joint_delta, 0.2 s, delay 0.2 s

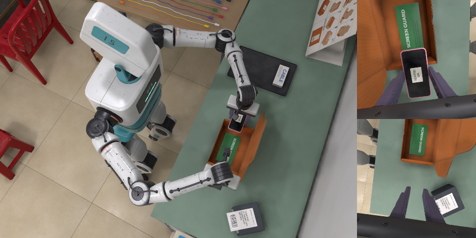R joints 94 32 -67 70 90 -111 -52, 549 -208 1088, 0 11 -99, 100 3 0, 32. L joints 84 26 -75 84 83 -101 -32, 517 128 965, 0 0 -100, -100 -4 0, 63. Torso joints 371. Base. Camera 568 -503 2422, -19 33 -93, 91 42 -4

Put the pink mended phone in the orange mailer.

R497502500503500502501500 L512338480384485518547490 T502 B500500500
